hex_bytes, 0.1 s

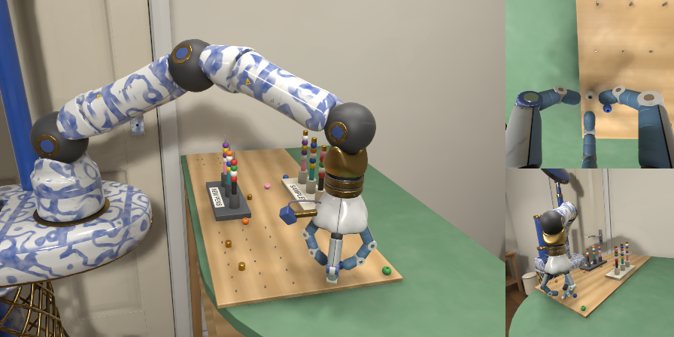R 143 413 569, -1 100 -1, 29 1 96, 30, tips 0 -23 132, 20 11 132, -20 11 132. Base. Camera 446, 0 37 93, 100 -1 0

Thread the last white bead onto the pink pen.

7FF800836800800800CBC8008138007F27FA801800800800800800800
